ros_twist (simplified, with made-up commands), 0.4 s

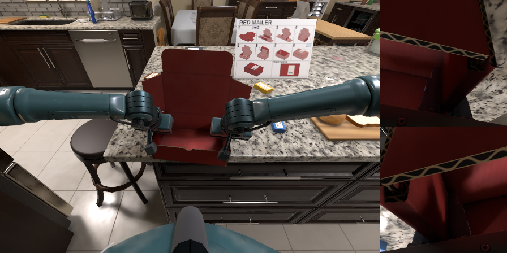R 494 -122 941, 50 -6 -86, 14 99 1, 14. L 514 104 948, 50 -6 -86, 13 99 1, 9. Base. Head 0 43. Camera 111 0 1347, 73 0 -68, 0 -100 0

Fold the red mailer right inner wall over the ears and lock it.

right_twist: {linear: {x: 0.000, y: 0.001, z: -0.029}, angular: {x: -0.01, y: -0.01, z: 0.01}}
right_gripper: {position: 0.025}
left_twist: {linear: {x: 0.000, y: 0.000, z: 0.000}, angular: {x: 0.00, y: 0.00, z: 0.00}}
left_gripper: {position: 0.000}
cmd_vel: {linear: {x: 0.000, y: 0.000}, angular: {z: 0.000}}
head: {pan: 0.00, tilt: 0.00}
